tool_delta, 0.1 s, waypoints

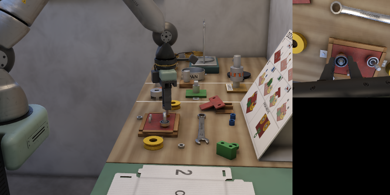R 49 399 1096, 0 100 0, 12 0 -99, 29. Camera 459, -1 32 95, 100 4 0

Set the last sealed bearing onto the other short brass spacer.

R500500523500500500490
